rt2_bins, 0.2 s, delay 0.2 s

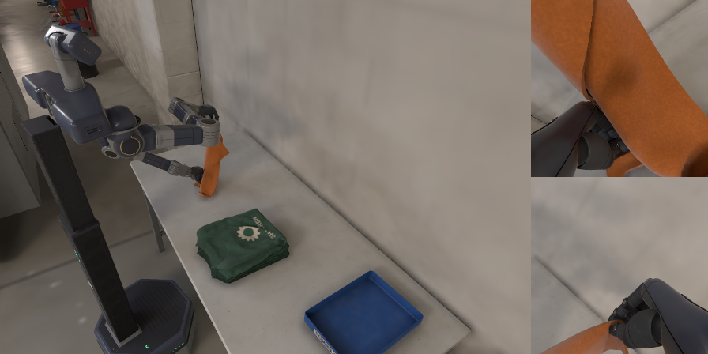R 602 36 409, 38 0 -93, 93 0 38, 0, tips 15 41 125, 22 52 126, 2 49 125, -13 47 122, -28 49 109. L 546 115 19, 20 3 -98, -97 -15 -20, 0, tips 12 -60 115, 19 -46 122, 3 -51 124, -12 -49 121, -27 -51 109. Base. Camera -288 -1315 1231, 55 59 -59, 73 -68 -1

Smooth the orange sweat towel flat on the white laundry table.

0 128 128 128 128 128 128 255 128 128 128 128 128 128 128 128 128 128 128 128 128 128 128 128 128 128 128 129 128 255 128 128 128 128 128 128 128 128 128 128 128 128 128 128 128 128 128 128
